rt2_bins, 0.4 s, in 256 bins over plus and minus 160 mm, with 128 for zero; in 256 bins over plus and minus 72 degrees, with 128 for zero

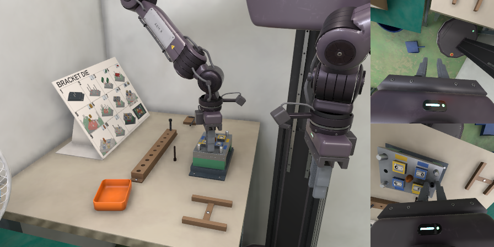R 131 -217 93, 0 1 -100, 72 70 0, 17. L 298 139 185, 1 0 -100, -86 -50 0, 24. Camera 841 251 531, -72 -57 -39, -62 79 -1

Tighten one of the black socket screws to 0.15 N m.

0 127 128 129 128 127 216 215 128 128 128 128 128 128 199
